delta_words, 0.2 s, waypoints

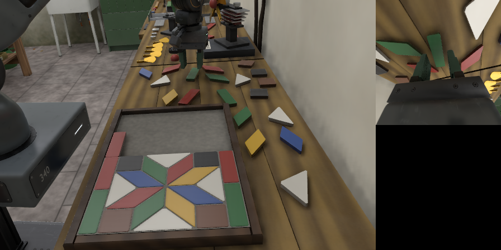R -8 331 944, 0 100 0, -98 0 22, 39. Camera 365, -3 50 87, 100 6 0

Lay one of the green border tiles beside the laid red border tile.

R right 1 down 10 away 2 tipaway 0
